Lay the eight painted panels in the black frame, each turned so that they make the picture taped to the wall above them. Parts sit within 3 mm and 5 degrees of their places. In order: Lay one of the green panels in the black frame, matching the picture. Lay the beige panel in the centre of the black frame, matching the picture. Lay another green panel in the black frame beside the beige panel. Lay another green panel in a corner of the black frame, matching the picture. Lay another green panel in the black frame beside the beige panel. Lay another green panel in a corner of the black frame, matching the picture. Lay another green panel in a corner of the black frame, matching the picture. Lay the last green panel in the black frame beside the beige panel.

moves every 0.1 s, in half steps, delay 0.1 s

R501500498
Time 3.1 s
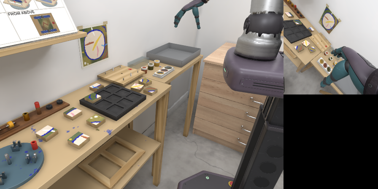C529 R557550521500600500405500531096t515488623i521606624m504606625r487607622l472604602e604447448

hold
Ri501500500r500489501l500498501
Ri502500500m501500500r500458494l502476507
Rm502500500r502437467l506446496
Rm502500500r503449447l507439468
Ri501500500r502476456l505461455
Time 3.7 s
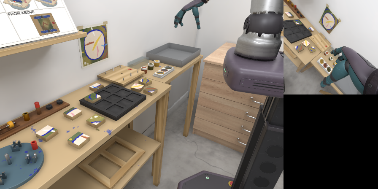C529 R557550521500600500405500531096t515488623i523605624m505606625r488563614l474578609e604447448

Rr501496479l501489465
Rl500501483
Rr500500498
Rr500501496l501500497 B501503500
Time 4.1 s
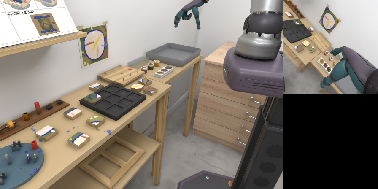C529 R557550521500600500405500531096t515488623i524605624m506606625r490539570l478539563e604447448

B505512500
Rr500500498 B510525500
R496498494r500500499 B514538500
B517548501
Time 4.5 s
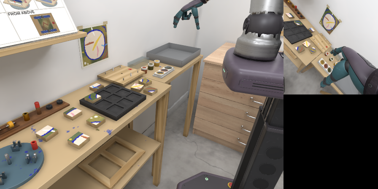C529 R554550518500600499405500531096t515488623i524605624m506606625r490540567l479539560e600447444

B520556501
B523560501
B523561500
B522559500
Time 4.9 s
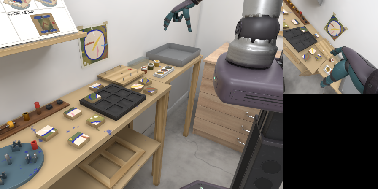C529 R539550499500600500405500531096t515488623i524605624m506606625r490540566l479539560e586447426

B521555500
B518549501
B515540501
B511529500
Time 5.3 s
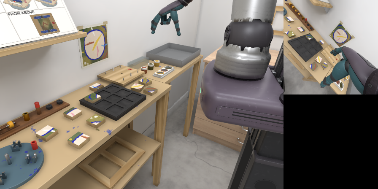C529 R523550479500600500405500531096t515488623i524605624m506606625r490540566l479539560e570447406

B506516500
hold
hold
hold
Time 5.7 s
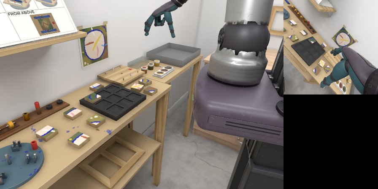C529 R517550472500600500405500531096t515488623i524605624m506606625r490540566l479539560e565447399

hold
hold
hold
hold
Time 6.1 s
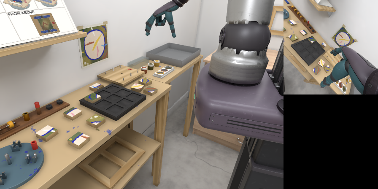C529 R518550473500600500405500531096t515488623i524605624m506606625r490540566l479539560e565447400

hold
R484512481t500504501i500494501m500495500
R467528459t500512501i500485501m500488500
R439548431t500511501i500486501m500488500
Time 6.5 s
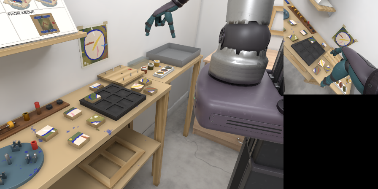C529 R517551472500600500405500531096t515490624i524601625m506604625r490540566l479539560e565447399

R421562411t500513500i500489500m500488500
R408574395t500505500i500496500m500495500
R402578387t500506500i500497500m500495500
R399582384t500504500i500499500m500499500l500500499
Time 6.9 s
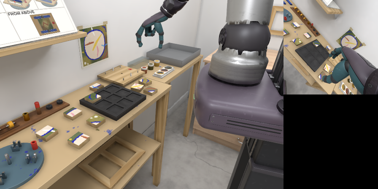C529 R504561458500600500405500531071t515503624i524588626m506591625r490540566l479539560e563447399

R402580387500502500500t500513500i500495500m500495500r500500498l500500498
R417570404500504500500t500505500i500498500m500497500r500500499l500500499
R438556422t500512499i500494499m500492499r500500498l500500498
R453540439500504500500t500495500i500502500m501500500r500500501l500500501
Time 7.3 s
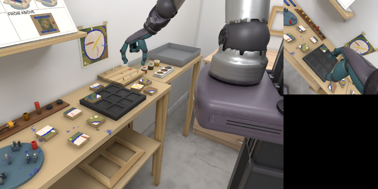C529 R489573442500600500405500532058t515512624i524585626m506586625r490540565l479539559e561449409

R460530448500506500500m500502500e543576626
R452530447501506503500
R433546429501508503500t500496500m500501500
R415562409501510503500
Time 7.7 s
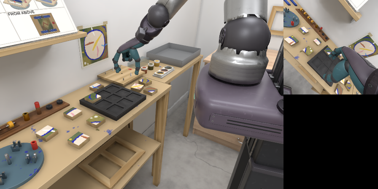C529 R482579433501600500406501534064t515508624i524586626m506587625r490540566l479539559e569461430

R402572393499514502500
R396578387502516501500e325626580
R397580383502516501500e308626548
R397582383502516501500e303622516
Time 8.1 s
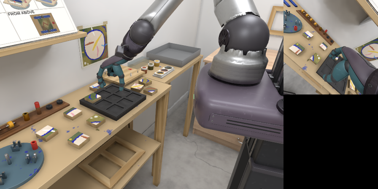C529 R467590418500600499409500541065t515507624i524586626m506587625r490540566l479539560e552478447

R400582382502516501500e306616485
R401582384500514500500e316612459
R406584388500512500500e334608442
R416584401502510501500e360602439
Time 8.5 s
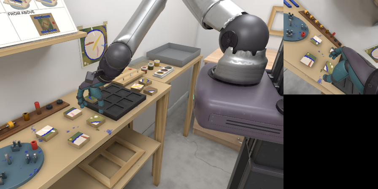C529 R450603400500600500412500548065t515507624i524586626m506587625r490540566l479539560e522497448

R440582427502508501500
R466572455
R485548477
R497526492
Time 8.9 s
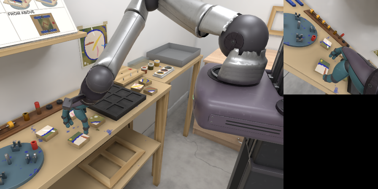C529 R441615389501600500415500552065t515507624i524586626m506587625r490540566l479539560e503511440

hold
hold
hold
hold
hold
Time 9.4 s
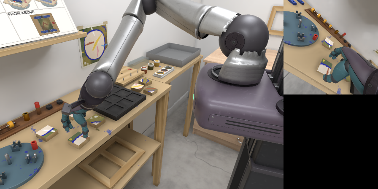C529 R440618389500600500415500552065t515507624i524586626m506587625r490540566l479539560e501514439

hold
hold
R504496501
hold
hold
R503498499
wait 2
R502524501
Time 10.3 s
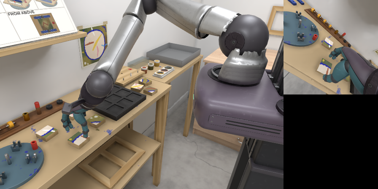C529 R440617389500600500415500552065t515507624i524586626m506587625r490540566l479539560e501514439

R504546501500498500500
R504554501
R502544501499498502500e493536502
Re500526506
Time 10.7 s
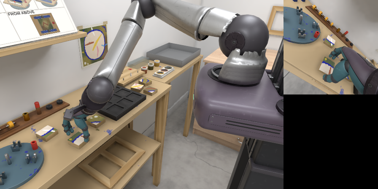C529 R441623389500600500414500551065t515507624i524586626m506587625r490540566l479539560e500517439

hold
R502504501
R502500501500500500500
hold
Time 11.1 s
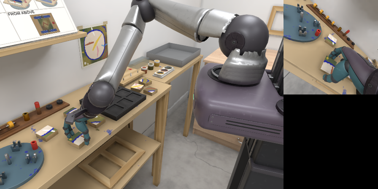C529 R441626389500600500414500551065t515507624i524586626m506587625r490540566l479539560e500521439

hold
Rt500505500i500496500m500495500
hold
Rt500505500i500496500m500495500
Rt500504500i500495500m500495500
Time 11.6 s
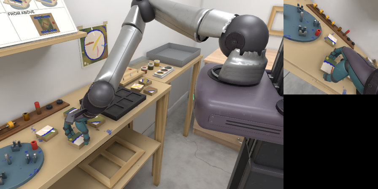C529 R441626389500600500414500551057t515511624i524583626m506583625r490540566l479539560e500521439

Rt500504500m500495500
Rt500499500i500495500m499500500
Rt500503500i500499500m500499500
Rt500511499i500497499m500496499r500500498l500500498
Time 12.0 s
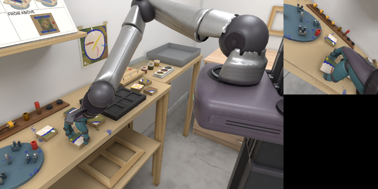C529 R441626389500600500414500551054t515511624i524579626m506580625r490540566l479539560e500521439

Rt501518498i499494499m500492498r500500497l501500497
Rt501518498i499492499m500492498
R502494501t501518497i499490499m500490498r500500497l501501497
R502468501r500500497
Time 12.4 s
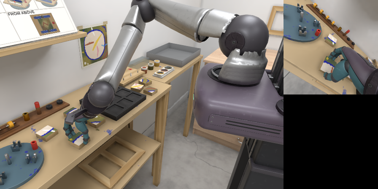C529 R441626389500600500414500551051t515514624i523580625m506580625r490540563l479539557e500521439

R504440506500496500500l500500498
R509422533500480500500r500500497l500500498
R516420564502458501500e587410551
R523440595502436501500r500501497l500501498e617412565
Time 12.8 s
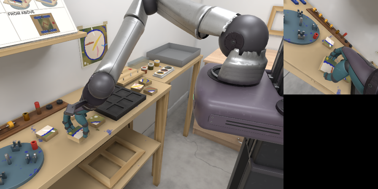C529 R441618391500600500412500547051t515513624i523579625m506579625r490540560l479540554e502515440

R527464612503422503500e625424564
R530486615503412503500e620432551
R532496616503406503500r500501498l500501498e595434526
R530498615503404503500
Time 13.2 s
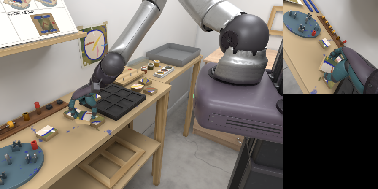C529 R444612407499600501400499508051t515513624i523579625m506579625r490541558l479541552e520502449

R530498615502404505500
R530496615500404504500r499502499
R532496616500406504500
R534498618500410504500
